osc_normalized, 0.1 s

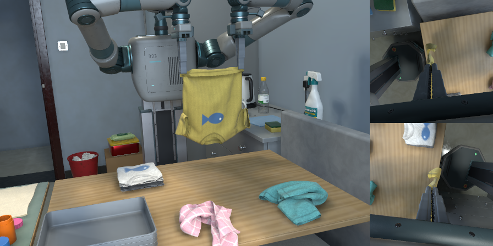R 404 21 378, 0 0 -100, -100 -4 0, 4. L 394 253 378, 0 0 -100, 100 5 0, 4. Base. Camera 1679 -246 478, -95 20 -23, 21 98 -5

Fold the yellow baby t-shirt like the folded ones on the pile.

[-0.042, -0.005, 0.000, -0.003, 0.028, 0.014, 0.91, -0.042, -0.005, 0.000, -0.003, 0.028, 0.000, 0.90, 0.000, 0.000, 0.000]
